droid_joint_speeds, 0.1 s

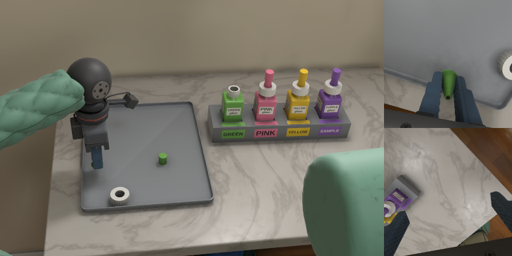R joints 118 46 -96 98 -69 101 -107, 760 -235 282, 0 0 -100, -34 -94 0, 110. L joints 105 86 -98 129 95 -94 -26, 539 469 47, 0 0 -100, -93 -36 0, 17. Torso joints 504. Camera -261 214 829, 77 5 -64, 10 -99 4

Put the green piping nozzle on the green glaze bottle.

[0.00, 0.00, 0.00, -0.01, 0.00, 0.01, -0.01, 0.00, 0.74, -0.44, -0.53, -0.14, 0.32, -0.05, 0.68, 0.87, -0.008]
